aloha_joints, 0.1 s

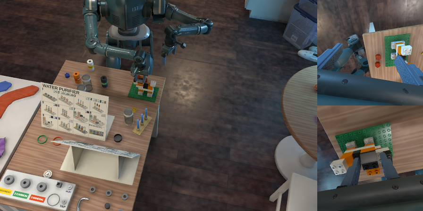R joints 80 -5 -84 70 -102 94 88, 452 98 145, -1 -1 -100, -24 -97 1, 42. L joints 72 68 -57 127 95 -107 -66, 347 277 242, 0 0 -100, 83 -56 0, 110. Torso joints 376. Base. Camera 1680 146 1567, -58 4 -81, 1 100 4
[1.258, 1.181, -0.992, 2.219, 1.653, -1.875, -1.155, 1.00, 1.396, -0.082, -1.459, 1.229, -1.774, 1.640, 1.536, 0.38, 0.376, 0.000, 0.000, 0.000]

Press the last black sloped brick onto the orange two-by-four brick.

[1.257, 1.182, -0.992, 2.219, 1.652, -1.874, -1.155, 1.00, 1.397, -0.084, -1.459, 1.228, -1.774, 1.641, 1.536, 0.38, 0.376, 0.000, 0.000, 0.000]
